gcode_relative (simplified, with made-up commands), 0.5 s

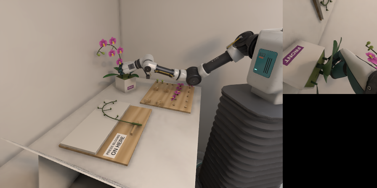R 659 -552 933, 41 -77 -49, 88 47 0, 3, tips 16 37 124, 22 57 126, 5 53 124, -12 49 121, -27 53 109. Base. Camera 729 552 1333, -17 -87 -46, -98 18 2

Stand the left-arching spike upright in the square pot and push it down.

G91 G1 X0.0 Y0.0 Z0.0 A0.0 B0.0 C0.0 S10.4
M100 (thumb) -2.7 -18.8 5.1
M100 (index) 0.7 14.8 3.9
M100 (middle) 0.2 7.7 2.0
M100 (ring) -0.3 5.8 0.8
M100 (little) 1.3 4.0 0.1
